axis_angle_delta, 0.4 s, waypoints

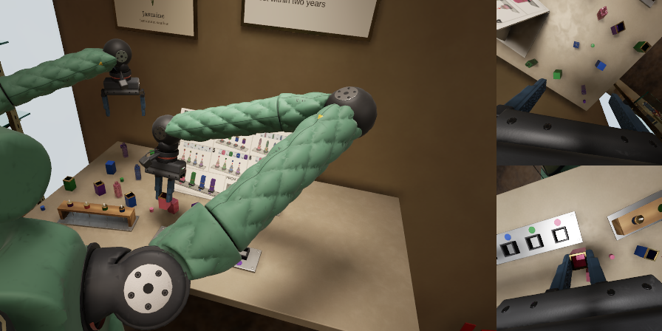R 518 -239 966, -21 11 -97, 45 89 0, 25. L 851 -103 1095, 0 0 -100, 0 100 0, 110. Base. Camera -342 -317 1638, 82 -17 -54, -16 -99 6

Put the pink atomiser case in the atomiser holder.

right position: -5.9 -1.9 -2.6; rotation: 0.00 0.30 0.95 2.4; gripper: 1.4
left position: 0.0 0.0 0.0; rotation: 0.98 -0.18 -0.01 0.1
base: 0.0 0.0 0.0
